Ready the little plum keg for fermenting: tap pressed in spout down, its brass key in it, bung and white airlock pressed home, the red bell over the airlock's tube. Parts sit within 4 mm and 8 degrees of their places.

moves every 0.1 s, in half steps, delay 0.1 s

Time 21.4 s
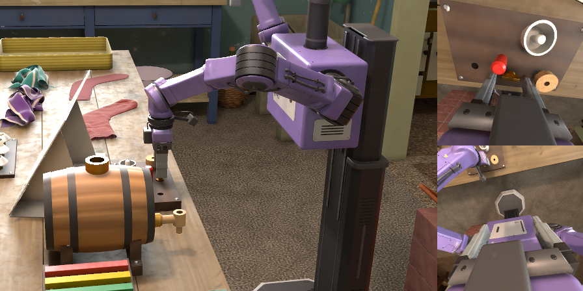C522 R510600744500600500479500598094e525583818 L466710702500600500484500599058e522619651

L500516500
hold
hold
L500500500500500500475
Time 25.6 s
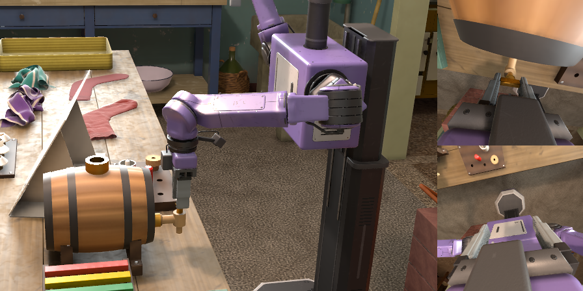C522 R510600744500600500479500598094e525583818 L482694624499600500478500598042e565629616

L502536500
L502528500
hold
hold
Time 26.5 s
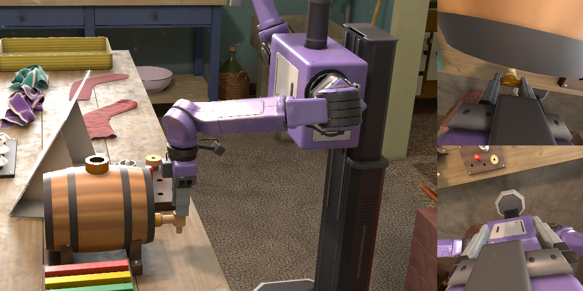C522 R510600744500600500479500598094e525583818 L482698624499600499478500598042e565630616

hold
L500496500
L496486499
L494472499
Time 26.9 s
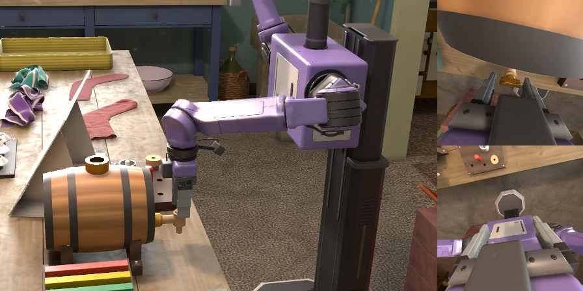C522 R510600744500600500479500598094e525583818 L482698624499600500478500598059e565630616

L488448510e491486506
L482434529500500502500
L475440566498500510500
L473460601496502520500
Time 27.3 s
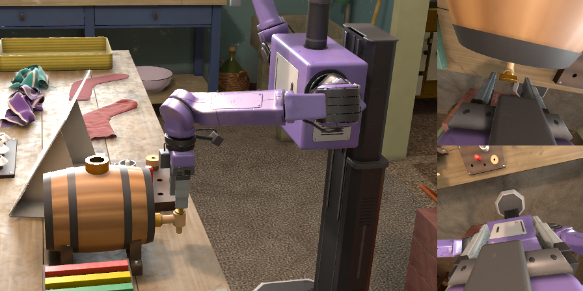C522 R510600744500600500479500598094e525583818 L480689626499600500478500598059e563626618

L474488623495502524500
L475506632495502524500e479482512
L478520634498500522500e466482518
L478524636498500522503e457478524
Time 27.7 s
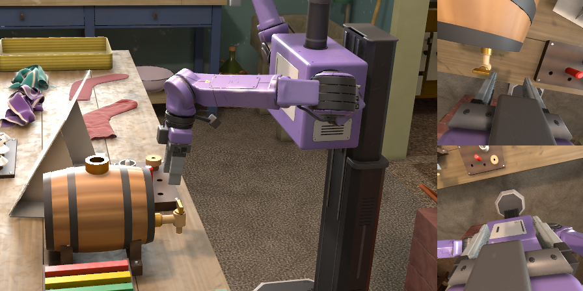C522 R510600744500600500479500598094e525583818 L475686647486599496479501598059e560622620

L476524636498500522500e447470533
L476524636498502522500e437468543
L476524636498502520500e429466553
L474524636498502520500e424466565
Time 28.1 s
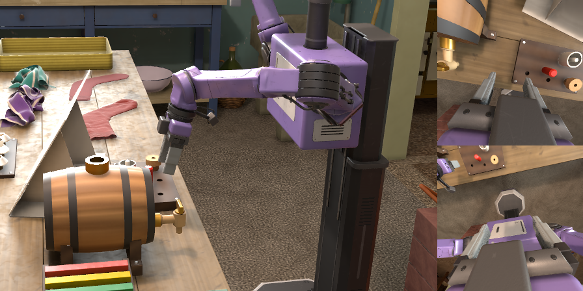C522 R510600744500600500479500598094e525583818 L471690668474597494479500598062e552618625

L472522635498502520500e418470576
L472524635498502520500e418472586
L472522635498502522500e420476597
L472524633498500522500e423482605
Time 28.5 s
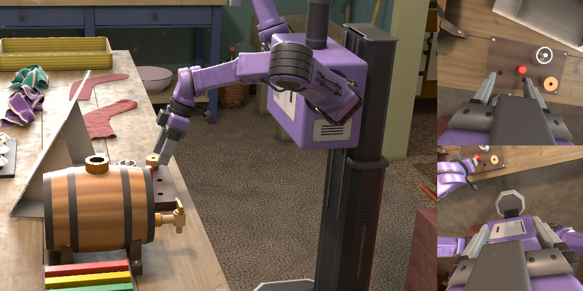C522 R510600744500600500479500598094e525583818 L465694691463593492479500598062e538612638

L472524625496500520500e429492604
L475528609497500516500
L478526581
L486524552
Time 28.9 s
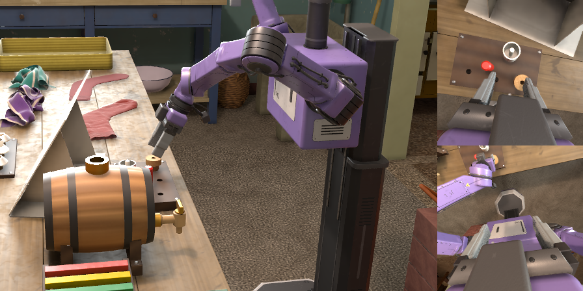C522 R510600744500600500479500598094e525583818 L460698713453588489479501598062e525609656

L491514525
hold
L500502502
hold
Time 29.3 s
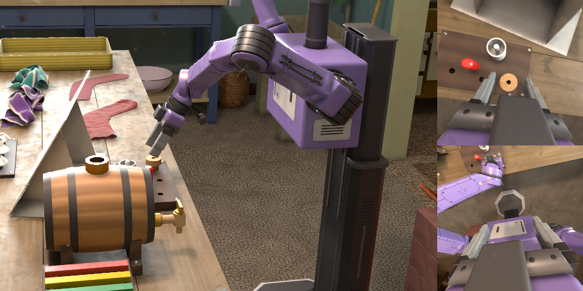C522 R510600744500600500479500598094e525583818 L458701719451587489479500598062e521611663

hold
L500512500
L500526500
L500538500e487520502
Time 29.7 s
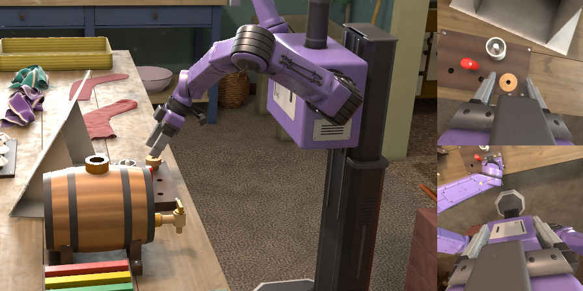C522 R510600744500600500479500598094e525583818 L458702720451587490480500598062e521611663

L500538500502502500500
L500526500
hold
hold
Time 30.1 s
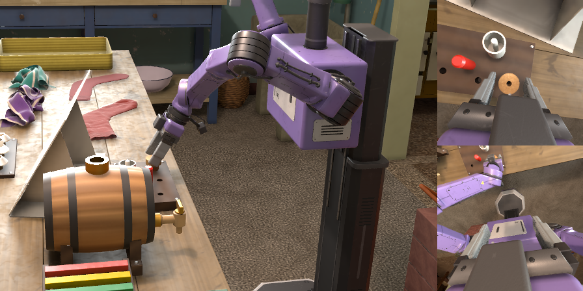C522 R510600744500600500479500598094e525583818 L458708720451587491480500598062e519614663

L500500500500500500473
hold
hold
hold
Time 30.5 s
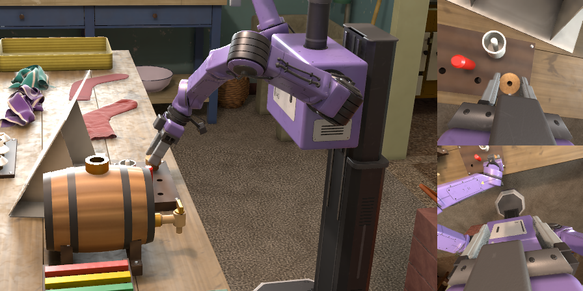C522 R510600744500600500479500598094e525583818 L458708720451587491480499598043e519614663

L500498500
L500488498
L501472496
L499444484
L500420467e538466460
L499406443e552466439
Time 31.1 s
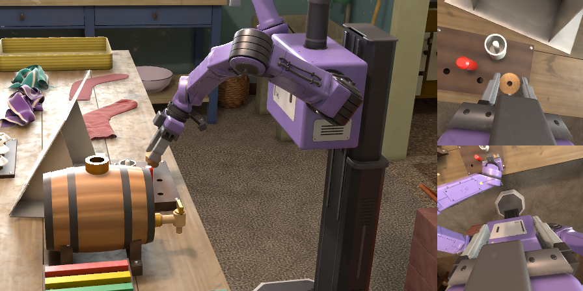C522 R510600744500600500479500598094e525583818 L458704719451587491480499598043e521612662

L499406418e562474422
L499416398e570486414
L497426387e574496410
L496436381498498500500e573508414
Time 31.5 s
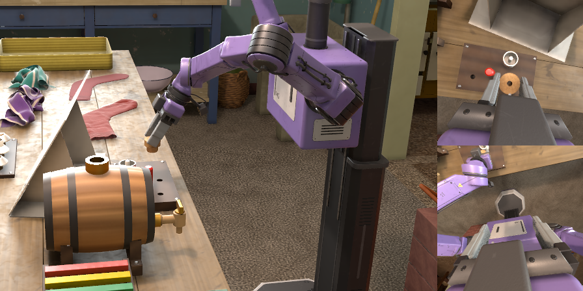C522 R510600744500600500479500598094e525583818 L458686704451587491481499598043e535607645

L493442376e572516420
L489446376e567524427
L483448375
L477448375
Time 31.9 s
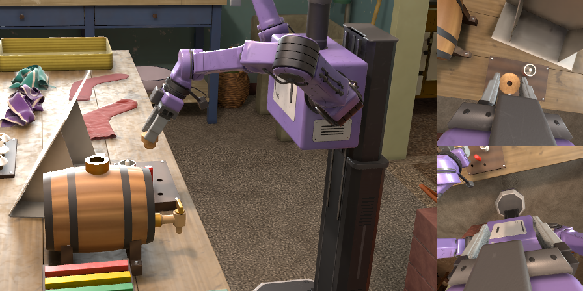C522 R510600744500600500479500598094e525583818 L458677685451587491480499598043e544609635

L473448377
L468448378e535526466
L464448381e523526474
L460452380
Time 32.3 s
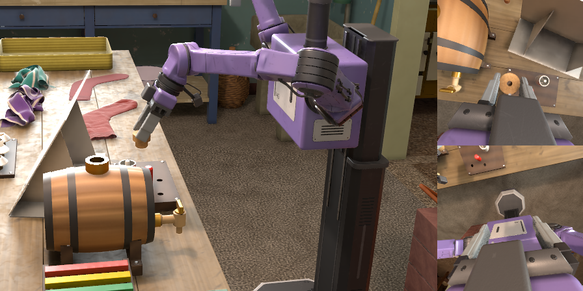C522 R510600744500600500479500598094e525583818 L454668664451587491480499598043e553614627

L456452381
L453452383
L451452385
L449452386e470508508
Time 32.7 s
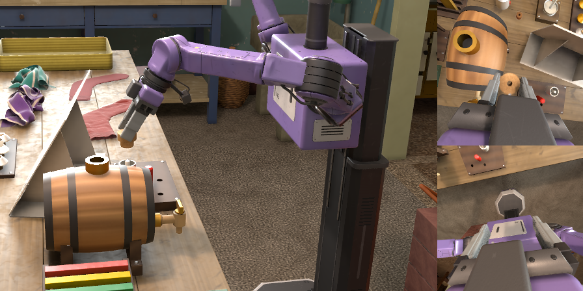C522 R510600744500600500479500598094e525583818 L447659642452587491480499598043e554617625

L446454388
L451470395
L457486408
L470506435
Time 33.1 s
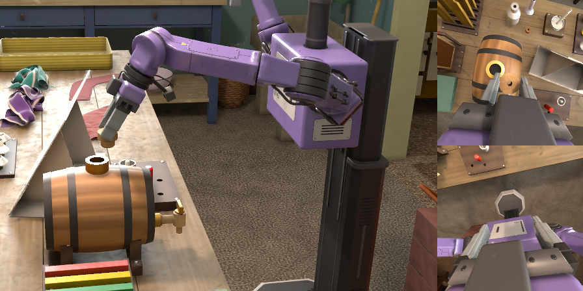C522 R510600744500600500479500598094e525583818 L438652623452587491480499598043e547618627

L482518464
L492518486
hold
hold
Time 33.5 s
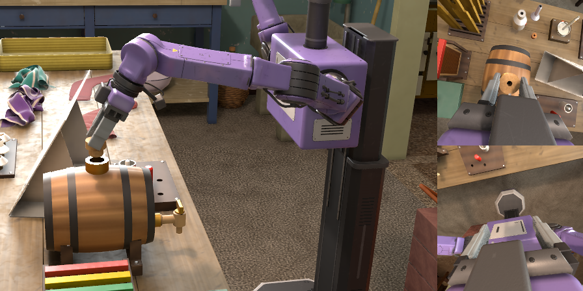C522 R510600744500600500479500598094e525583818 L434654614451587490480500598043e543620629

hold
L504506503
L504514503
L504522503
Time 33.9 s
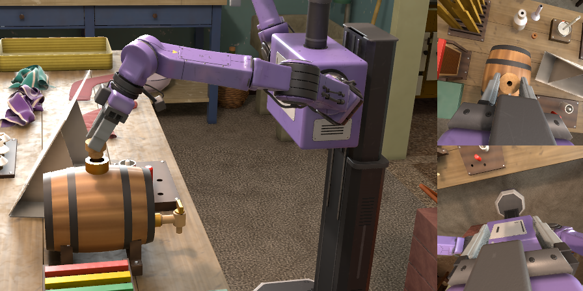C522 R510600744500600500479500598094e525583818 L434655614451587490480500598043e544620628

L502526500
L500532500
L500538500
L498538500
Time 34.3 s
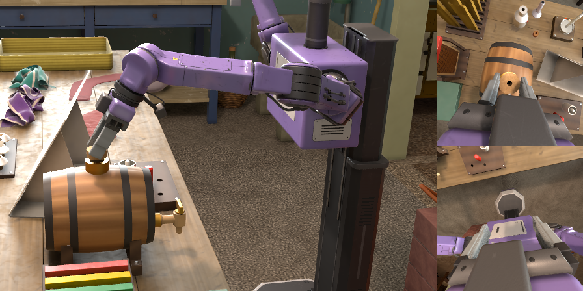C522 R510600744500600500479500598094e525583818 L435660614451587490480500598043e545622627

L498532500e502518492
L498532498
hold
hold
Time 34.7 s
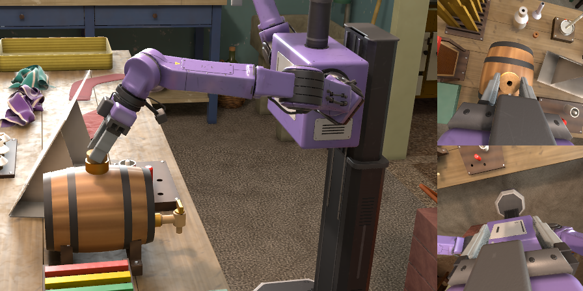C522 R511600745500600500479500598094e525583818 L435660614449585489480500598043e545623626

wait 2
L498524498
L498518498
L498510500
L498504500503500496517
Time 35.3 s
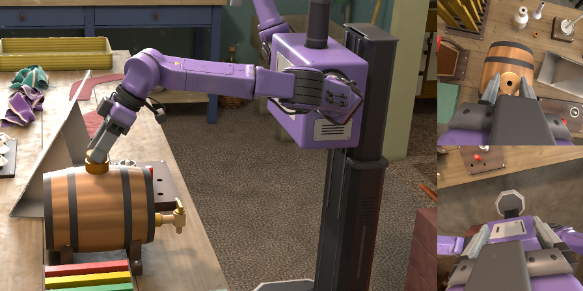C522 R510600745500600500479500598094e525583818 L435661614450586489480500598043e545623626

L498502500
hold
L498498500
L502496500
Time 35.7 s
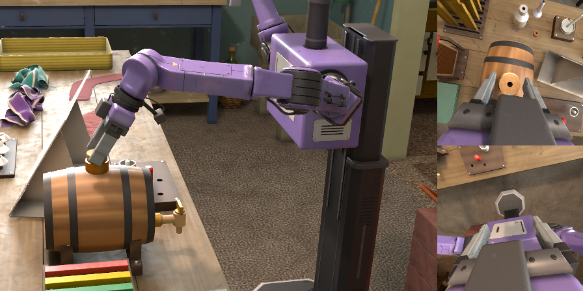C522 R510600744500600500479500598094e525583818 L434661614451586490480499598060e545623626

L512490502
L525484509
L548478527
L563478553
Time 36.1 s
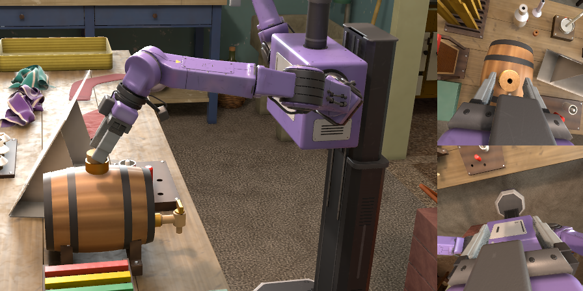C522 R510600744500600500479500598094e525583818 L437659614451587490480499598060e546622626

L565492586
L556512611e541494486
L537534625e519496496
L524548627e499494504
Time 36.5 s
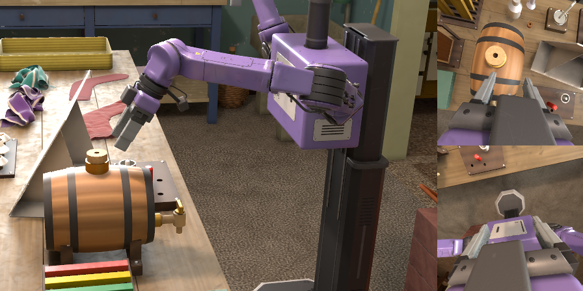C522 R510600744500600500479500598094e525583818 L447658629450586490480500598060e556620622

L514558627e483486513
L510558628e472482521
L508558628e460478529
L504560627500502500503e450480535
